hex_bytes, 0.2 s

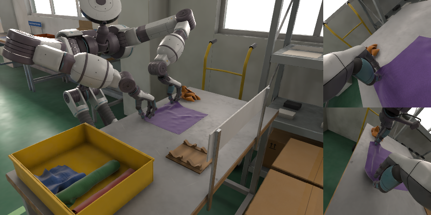R -86 582 1152, 0 100 0, 83 0 56, 11, tips 22 44 152, 30 75 155, 6 76 155. L 81 582 1364, 0 100 0, -79 0 -62, 13, tips 21 -42 153, 31 -75 156, 6 -76 154. Base. Camera 1465, 0 42 91, 100 -1 0

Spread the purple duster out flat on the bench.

83176A8117FD8027D4B997FC7D47FF80081A7F77FF8357F87897A681D80A7E98A3B958038188007F67E47F87FE7EA801800800800
